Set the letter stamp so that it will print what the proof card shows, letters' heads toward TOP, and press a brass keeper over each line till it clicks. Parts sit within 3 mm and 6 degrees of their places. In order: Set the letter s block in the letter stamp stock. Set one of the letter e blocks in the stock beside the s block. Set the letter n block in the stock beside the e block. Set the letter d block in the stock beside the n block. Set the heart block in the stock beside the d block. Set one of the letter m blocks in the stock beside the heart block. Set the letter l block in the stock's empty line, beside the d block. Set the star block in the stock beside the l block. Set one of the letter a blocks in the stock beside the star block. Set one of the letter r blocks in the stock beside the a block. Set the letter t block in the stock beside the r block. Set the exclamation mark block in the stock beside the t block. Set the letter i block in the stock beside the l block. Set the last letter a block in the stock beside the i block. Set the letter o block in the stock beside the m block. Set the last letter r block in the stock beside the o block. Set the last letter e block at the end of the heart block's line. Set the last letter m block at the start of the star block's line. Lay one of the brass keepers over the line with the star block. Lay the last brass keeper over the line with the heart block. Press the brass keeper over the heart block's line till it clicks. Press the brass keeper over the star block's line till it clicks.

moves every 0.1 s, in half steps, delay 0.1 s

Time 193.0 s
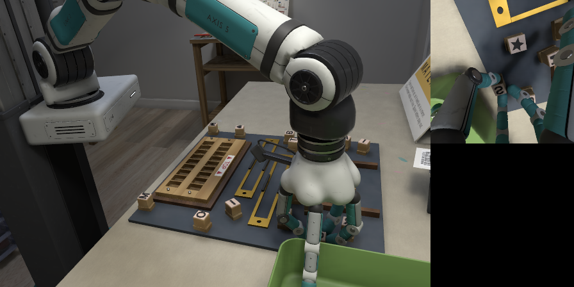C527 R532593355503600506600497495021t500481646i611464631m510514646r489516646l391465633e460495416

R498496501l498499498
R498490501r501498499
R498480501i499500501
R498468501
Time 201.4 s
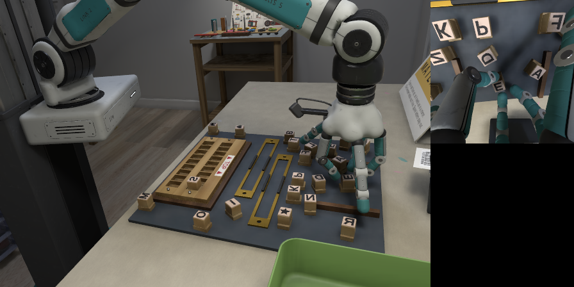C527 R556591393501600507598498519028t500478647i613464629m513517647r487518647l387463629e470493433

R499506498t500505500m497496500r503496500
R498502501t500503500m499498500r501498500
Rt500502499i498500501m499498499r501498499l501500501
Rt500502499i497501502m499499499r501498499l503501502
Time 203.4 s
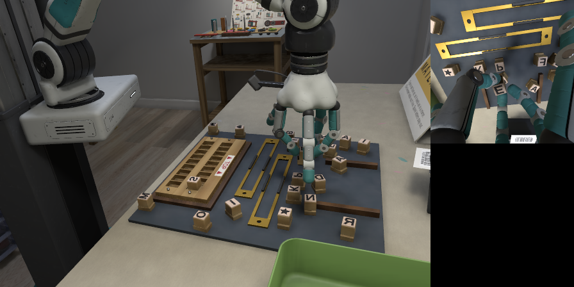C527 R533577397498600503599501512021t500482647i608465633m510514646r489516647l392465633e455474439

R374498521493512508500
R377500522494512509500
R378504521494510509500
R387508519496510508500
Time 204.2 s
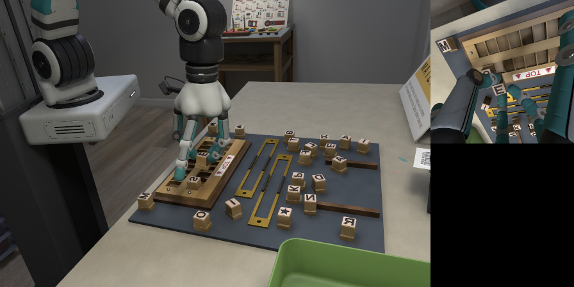C527 R487581405490599496599510497021t500482647i608465633m510514646r489516647l392465633e427456451

hold
R497498500
hold
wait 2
R500512500498500501500
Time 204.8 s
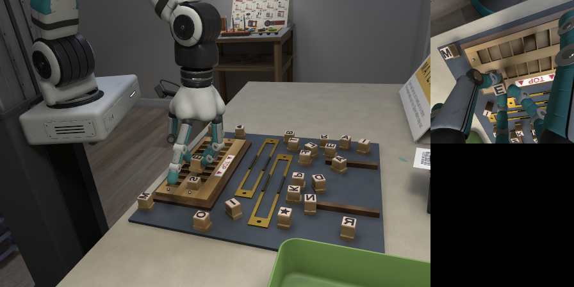C527 R485582405489599497599511496021t500482647i608465633m510514646r489516647l392465633e427455451

R498524501
R498526501
R498520501499500498500
R500514500
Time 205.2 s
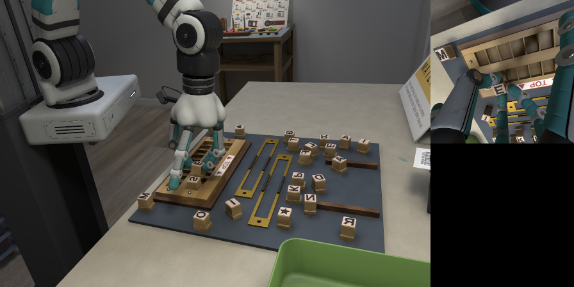C527 R485587405488599496599511496021t500482647i608465633m510514646r489516647l392465633e429456450

R500508500
R501504502
R502502503
R500502500505500494500
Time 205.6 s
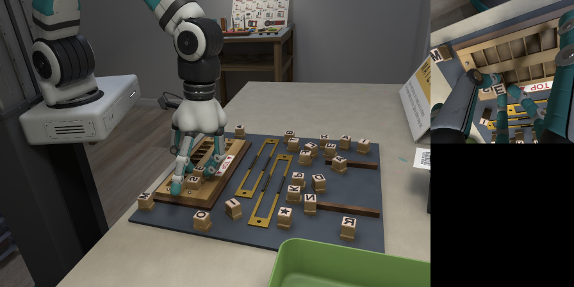C527 R485589405489599495599511496021t500482647i608465633m510514646r489516647l392465633e430457449

R495504496509500486500
R490508493513500480500i501500500r502498499
R490510493515500479500r501499499
R494506495509500486500t500501500i499500500r500499500
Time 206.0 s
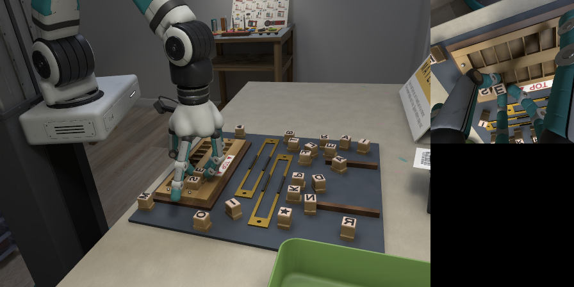C527 R485590405498600501600502496021t500482647i608465633m510514646r489516647l392465633e428457448

R496500498t500499500r499500500
Rm501501500r499501500
Rt500499500r499501500
Rt500498500i501500500m501502500r499501500
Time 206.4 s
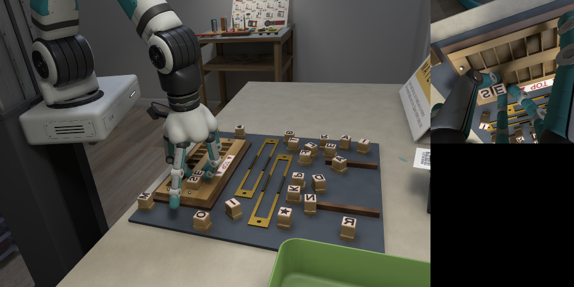C527 R484591404504600505600496496022t500481647i607465633m510514646r489516647l392465633e427456447

Rt500498500m501502500r498502500
Rt500498500i502500499m501502500r499501500l498499498
Ri503499498m501502501l497499497
Ri503499497m501501501l497499497
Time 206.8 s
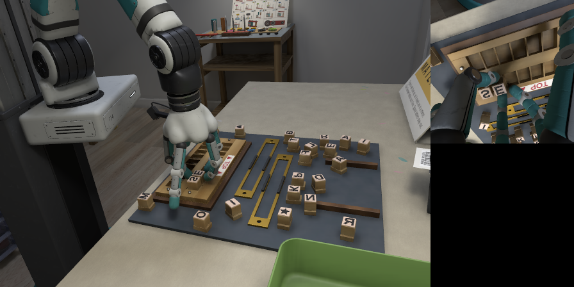C527 R484591404504600505600496496026t500479647i609465632m512517646r487518647l391465632e427456447

Ri503499498l497499498
hold
hold
R500492500
R500484500
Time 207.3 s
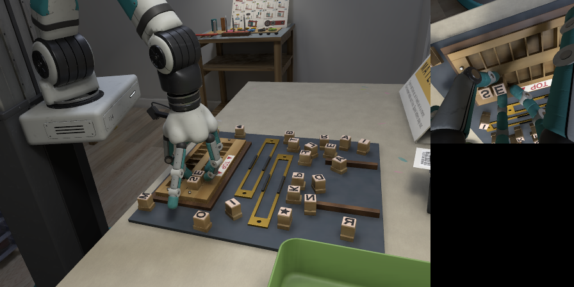C527 R484591404504600506600496496027t500478647i613463629m513518647r487518647l387463629e427456447

R498474501
R500470500500502500500
R514474492500512500500
R531480482500526500500
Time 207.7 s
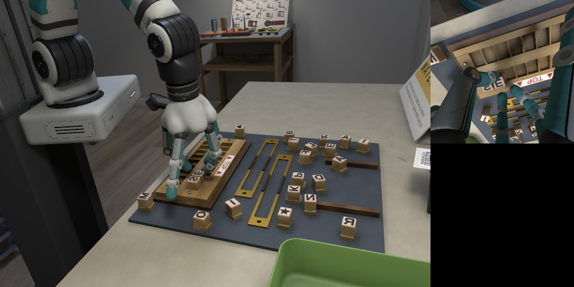C527 R485586404504600505600496495027t500478647i613463629m513518647r487518647l387464629e424455449

R556488471500544503500
R577492460497562502500
R594496452497576502500
R603498448500584503500
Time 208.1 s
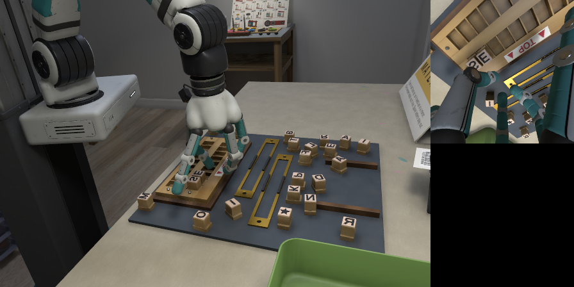C527 R499583397504600502591498458027t500478647i613463629m513517647r487518647l387464629e431458446

R608500445500588503500
R607502446500588503500
R597504450500582503500
R585506457498570501500
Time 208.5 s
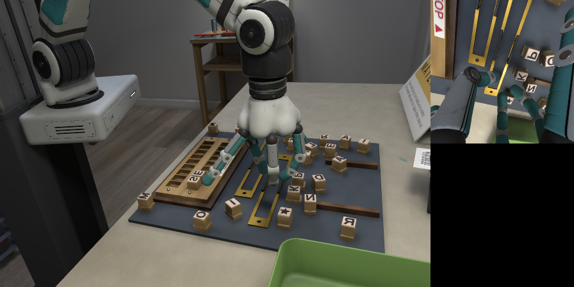C527 R522584385501600501547500412027t500478647i613463629m513517647r487518647l387464629e447469436

R563508468498552501500
R540510480500536500500
R519506488499518498500
hold
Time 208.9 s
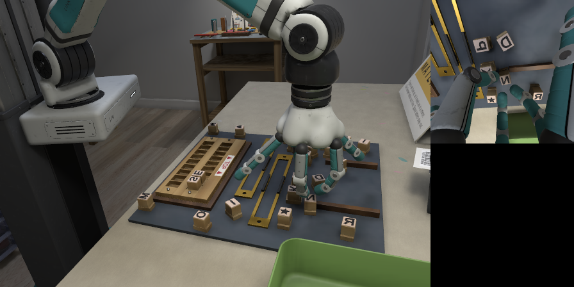C527 R534586379499600501513501401027t500478647i613463629m513518647r487518647l387464629e458480430

hold
hold
R506506498
R512516496
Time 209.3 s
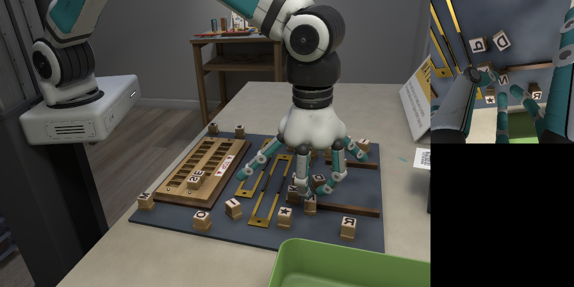C527 R535586378500600500513500401027t500478647i613463629m513517647r487518647l387464629e458480430

R508524497
R502522499
R498518501
R498514501t500502500m499498500r501498500
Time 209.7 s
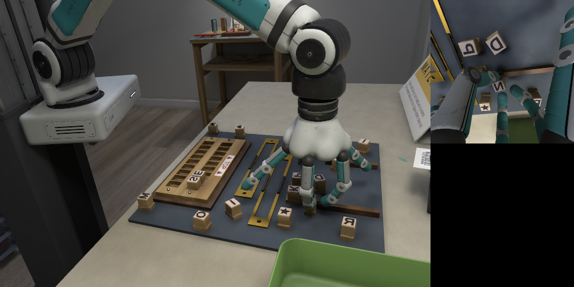C527 R536591378500600500513500401027t500478647i613463629m513517647r487518647l387464629e460483429

Rt500505500m497496500r503496500
R498502501t500502499i499500501m499499499r501499499
Rt500501500i500500499m499499500r501499500
Rt500502499m499499499r501498499
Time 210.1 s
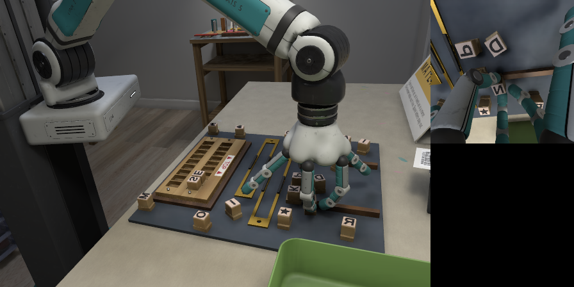C527 R536593378500600500513500401022t500481647i613463629m511515646r489516647l387464629e461484428

Ri499500501l501500501
hold
Ri501500499l502500501
hold
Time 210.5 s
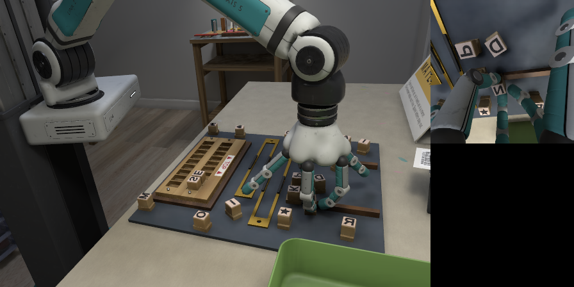C527 R536593378500600500513500401021t500482646i611464631m510514646r489516647l388464630e461484428

R497496500l501501501
R497490500i499501501l501501502
R498482501
R498468501
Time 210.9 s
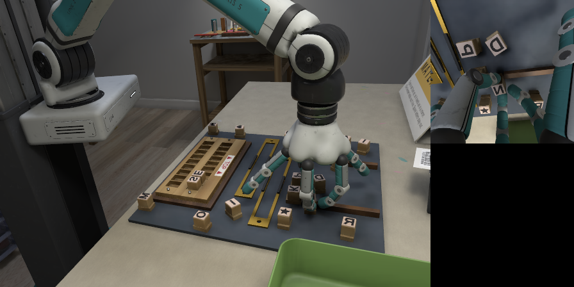C527 R536592378500600500513500401021t500482646i610464632m510514646r489516647l389464631e461484428

R497458502500498500500i499500501l500500499
R484456509501488502500
R467460522502474503500
R443470537504456505500i500500499
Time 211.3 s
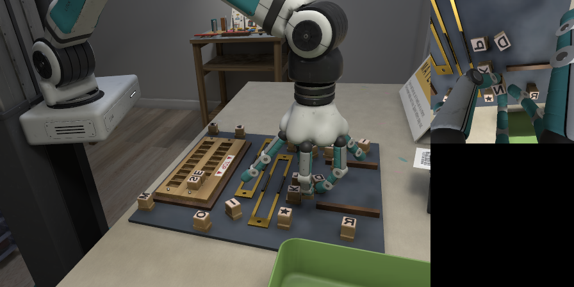C527 R534584379499600500519500402021t500482646i609465632m510514646r489516647l394466635e458480430

R424480552505438506500
R406488562504424509500i499500500
R397494569503416510500
R392498573502414513500
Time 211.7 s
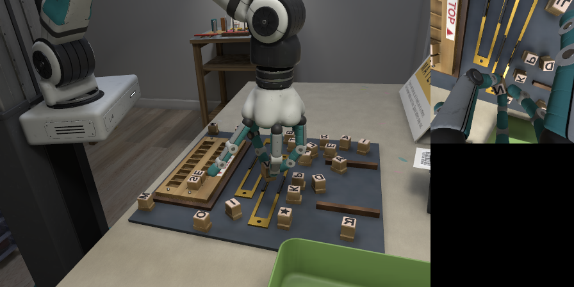C527 R517580391494600501563505422021t500482646i608465632m510514646r489516647l394466635e448469437

R393500574501414514500
R403504567498420511500
R414506559497430510500
R433506544499448508500
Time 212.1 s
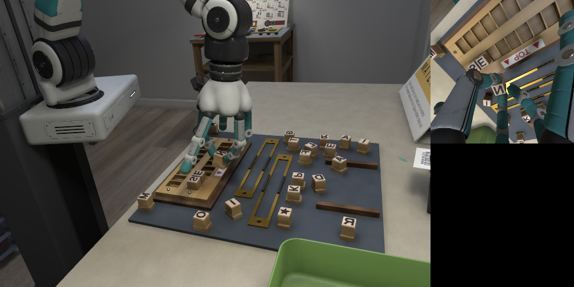C527 R495581406487599494596511473021t500482646i608465633m510514646r489516647l394466635e434458449

R454508529499464506500
R477506512500482503500
hold
hold
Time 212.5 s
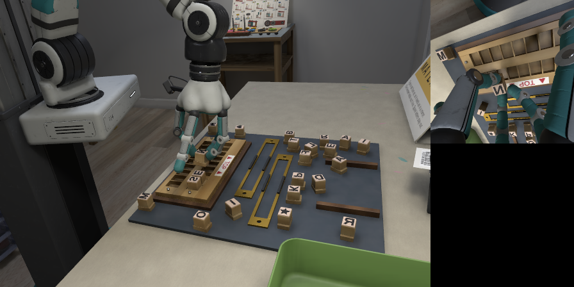C527 R487582411486598490599514495021t500482646i608465633m510514646r489516647l394466635e427455454

hold
hold
R500512500
R502524499499500498500
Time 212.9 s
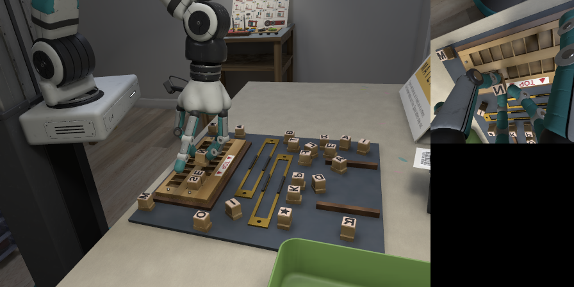C527 R487583411486598490599514495021t500482646i608465633m510514646r489516647l394466635e428455454

R500526500
R497520500
R497514500
R500508500
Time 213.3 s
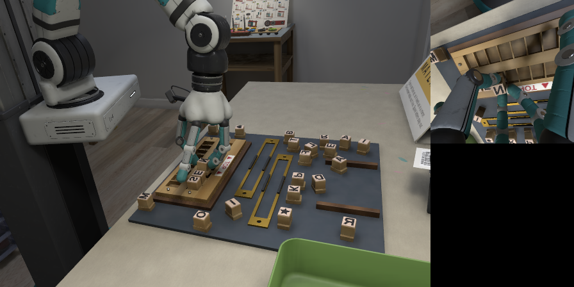C527 R487588411486598490599514495021t500482646i608465633m510514646r489516647l394466635e431456452

R501504502
R504502502
R500502500504500492500
R495504496509500486500
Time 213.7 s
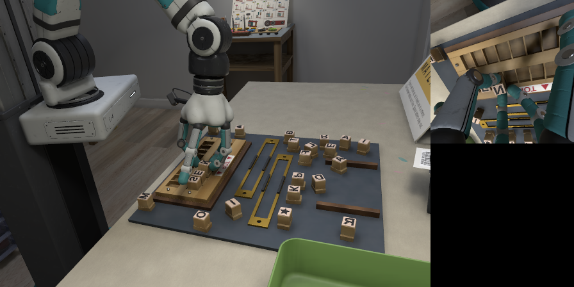C527 R488589411487599490599513495021t500482646i608465633m510514646r489516647l394466635e432457452

R488508494513500480500
R490508493513500480500l496499497
R492504496508500487500t500501500r500499500l499500499
R496502498504500495500t500499500r500501500l501500500
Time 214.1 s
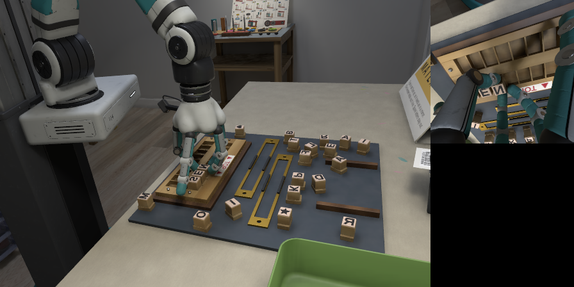C527 R487591410500600498600500496021t500482646i608465633m510514646r489516647l393466635e428456451

Rm501501500l501500500
Rt500499500r499501500
Rt500499500m501502500r499501500
Rt500498500m501502500r499501500
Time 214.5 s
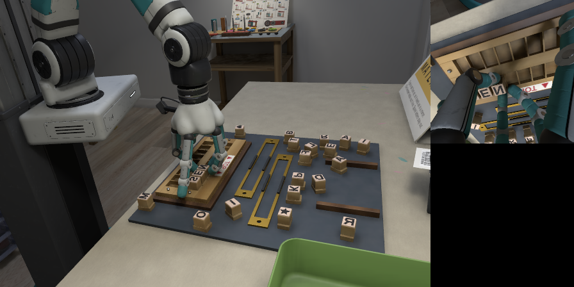C527 R487591410501600499600499496023t500481647i608465633m511515646r488517647l398467639e427456451

Rr499501500
Ri502499499m501501501l494498496
Rt500499500i503499498m501501501l496499497
Ri503499497l492497493
Rl493498494
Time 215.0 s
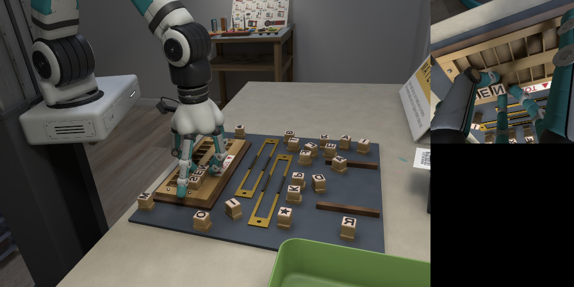C527 R487591410501600499600499496027t500479647i610464631m512517647r487518647l395466637e428456451

Ri502500498l493498494
R500496500
R500492500m501501500
R497484500
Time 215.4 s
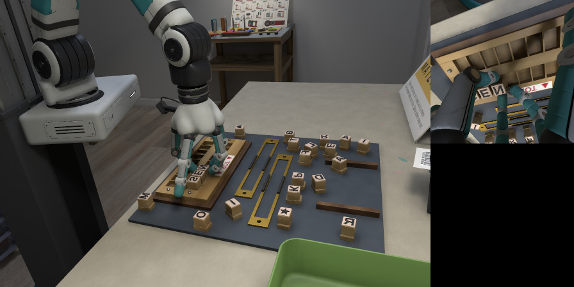C527 R487591410501600499600499496027t500478647i612464629m512517647r487518647l388464630e427456451

R497474500
R502468499
R512474496500512500500
R528480491501528502500
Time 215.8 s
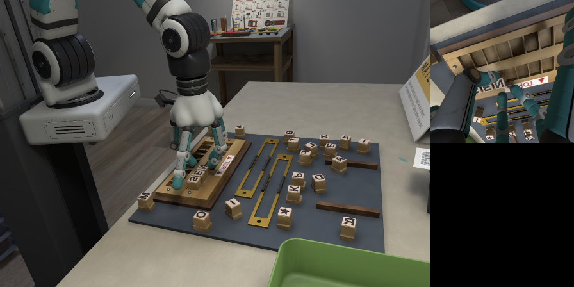C527 R487586410501600499600499496028t500478647i612464629m513518647r487518647l387464629e425455453

R549488486503546500500
R567492480504564499500
R581496475504578499500
R590498473504586499500
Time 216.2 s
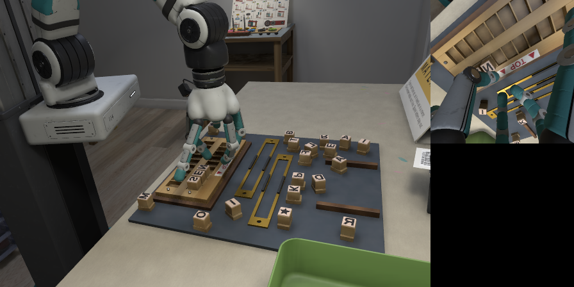C527 R497583407501600501593500463028t500478647i612464629m513518647r487518647l387464629e430457450

R594498472503590498500
R594498472503592498500
R594500472502592496500
R591500472502590496500
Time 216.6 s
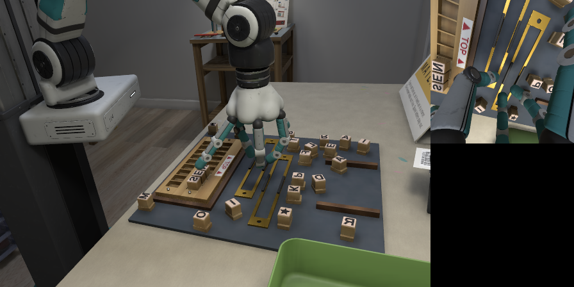C527 R517583401502600503550502413028t500478647i612464629m513518647r487518647l387464629e443464443

R584502475501584494500
R573506478501574494500
R554510485499554496500
R534510489500536497500
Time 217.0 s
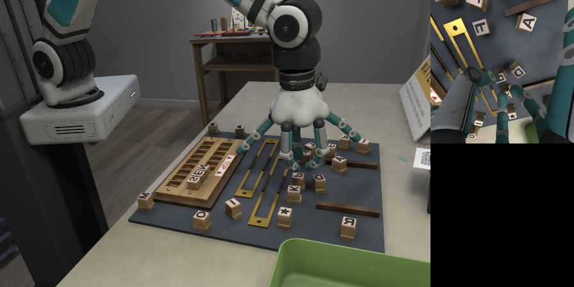C527 R536584396506600502489502401028t500478647i612464629m513518647r487518647l387464629e455473438

R515506494500518497500
R503500498
hold
hold
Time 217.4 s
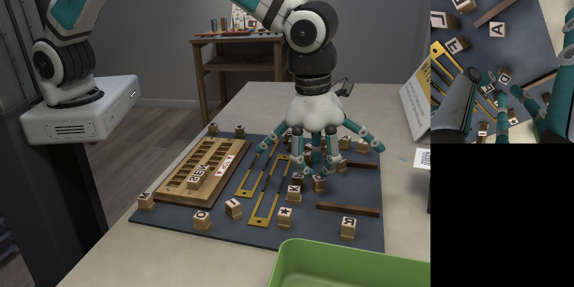C527 R541586394507600501473503404028t500478647i612464629m513518647r487518647l387464629e458476437

R498508497
R498516494
R498522497
R499524498
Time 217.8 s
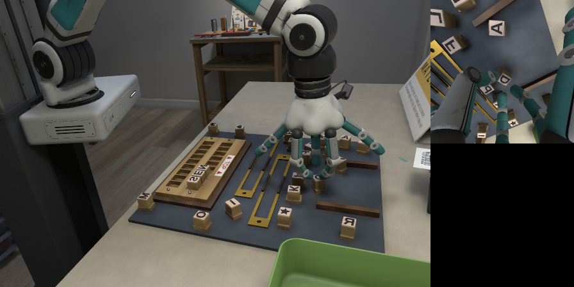C527 R541588393507600501473503404028t500478647i612464629m513518647r487518647l387464629e458477436

R497520500
R497514500t500502500m499498500r501498500
R498506501t500505500m497496500r503496500
R498502501m497496500
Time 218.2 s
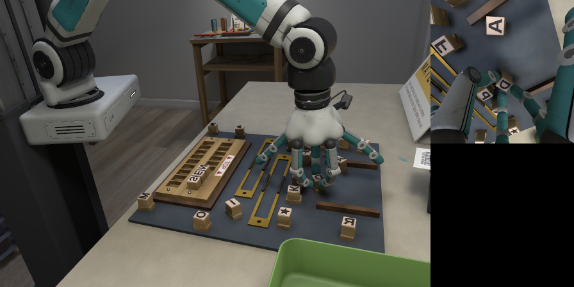C527 R541593393507600501473503404027t500479647i612464629m513518647r488518647l387464629e460479436

Rt500502499i499500501m499499499r501498499l501500500
Ri498500502m499499499l501500501
Rl502500501
Rt500501500i497501503l503501502
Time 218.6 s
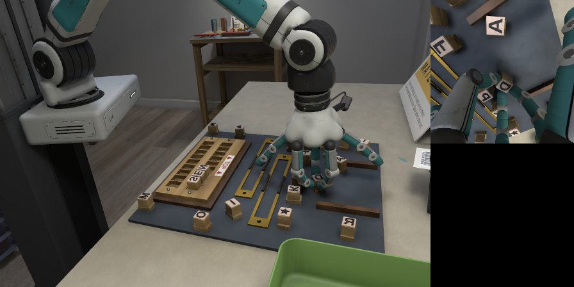C527 R541593393507600501473503404021t500482646i612464630m511516647r490514646l388464630e460479436

Rm500498499
hold
Rl500500501
R500490500
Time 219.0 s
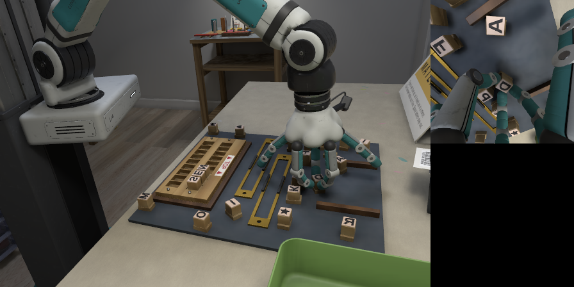C527 R541593393507600501473503404021t500482647i609465632m511516646r489514646l391465632e460479436

R500480500m499499500
R497468500l500500499
R496460501500498500500
R492456503500486500500
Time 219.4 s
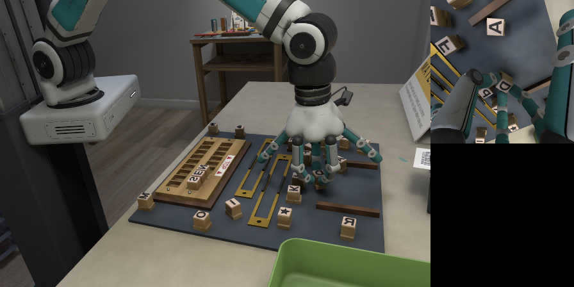C527 R541589393507600501473503404021t500482647i609465633m511516647r489514646l391465633e459478436

R486460505499470498500
R477470509499448498500
R468480514499430498500
R462490516500416497500m500498499
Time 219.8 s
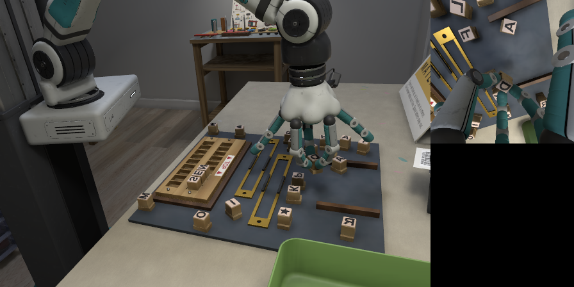C527 R538582394508600502496502400021t500482647i609465633m511516647r489514646l394466635e454473438

R459494515499408496500
R460498517502404496500
R460498517502402496500
R459498515502404496500
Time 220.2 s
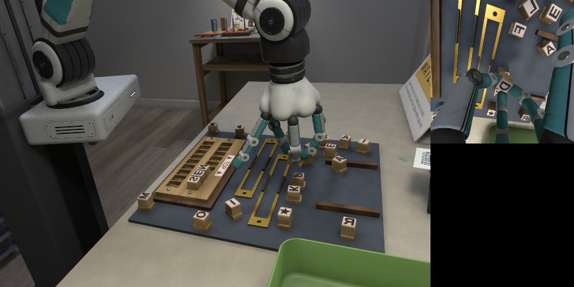C527 R530580398508599507559501419021t500482647i609465633m512516647r489514646l394466635e449469440

R458496517503404498500
R459498518504402499500
R459498518504400499500
R459500518504398499500
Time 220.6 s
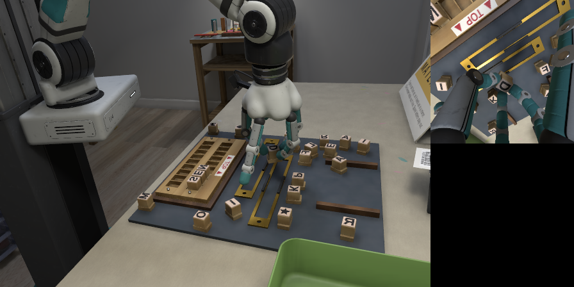C527 R521580402503599513598500479021t500482647i609465633m512516647r489514646l394466635e446466440

R459500518504398499500
R457498519503400500500
R458498521504400502500
R458498521504398502500
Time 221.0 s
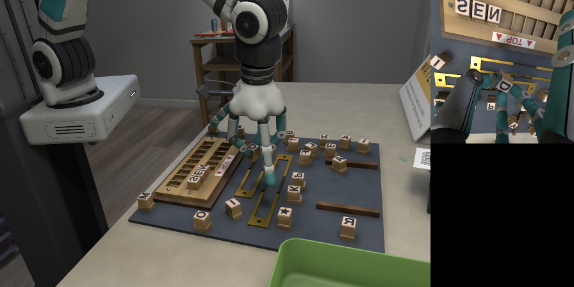C527 R512580406492599514585499552021t500482647i609465633m512516647r489514646l394466635e443464442

R459498518502398503500m499499500
R457498519501398504500
R457500522502400506500
R457498522502400506500
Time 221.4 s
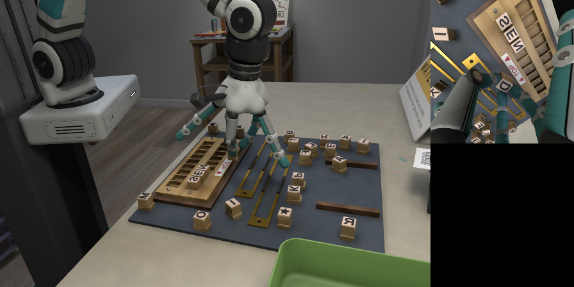C527 R503580410482598506525499597021t500482647i609465633m511516647r489514646l394466635e441462447

R457500519501400504500r501499500
R459502518501406504500t500502499
R463504517498416504500
R472506513498434504500m499498499
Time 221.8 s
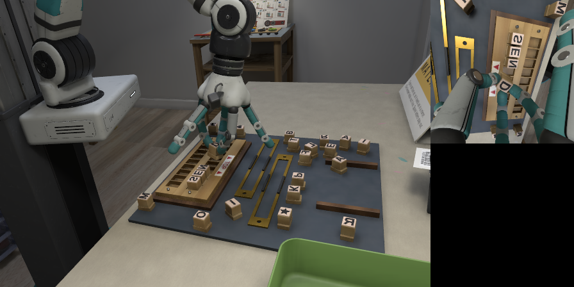C527 R494581414479597492453497588021t500482647i609465633m511516647r490514646l394466635e434457453

R480508510500454503500
R486506505500474500500
hold
hold
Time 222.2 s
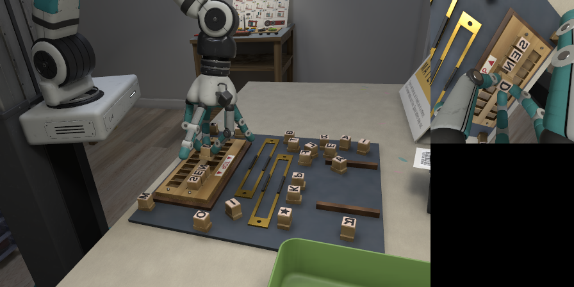C527 R490582416482597483424497565020t500482646i609465633m511516647r490513646l394466635e430455456

R499510498501502502500
R499522498500504503500
R499526498
R499520498500500500500
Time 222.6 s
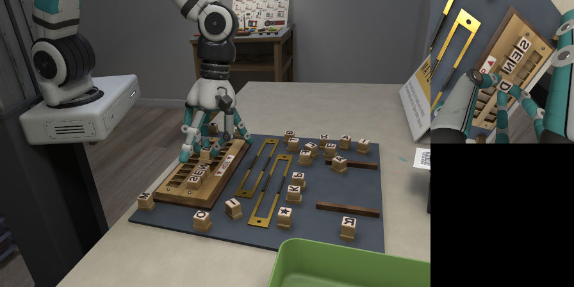C527 R490585416481597483424496565020t500482646i609465633m511516647r490513646l394466635e432456455

R497514500
R497508500
R501504502
R504500502502500499500
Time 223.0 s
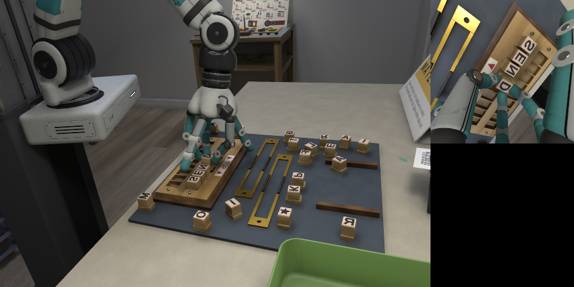C527 R490589416481597483424496565020t500482646i609465633m511516647r490513646l394466635e434457454

R500502500505500494500
R494504495509500486500
R490508493513500480500
R488508494515500479500t500501500l496499497
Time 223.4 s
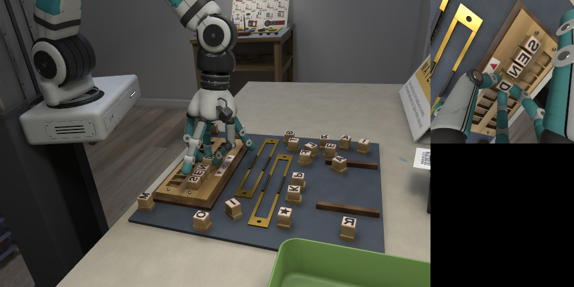C527 R490589416486598487424498565020t500482646i609465633m511516647r490513646l394466635e432457454

R492504496510500487500t500501500m500499500l499500499
Rt500499500m500501500l501500500
Rm501501500r499501500l501500500
Rt500499500m501501500
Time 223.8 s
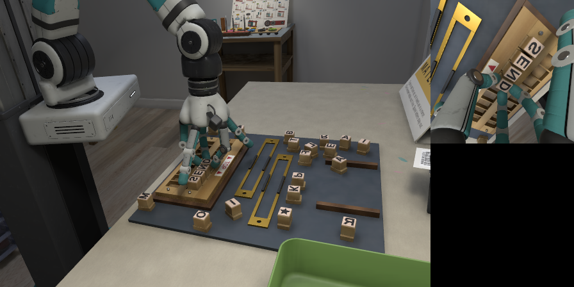C527 R489591416495600494424500565021t500482647i609465633m511516647r490513646l396466637e429456453

Rt500499500m501501500r499502500
Rt500497500m501502500r498502500
Ri501500499r498502501l494498495
Ri502499498m501501500r498502501l492497493
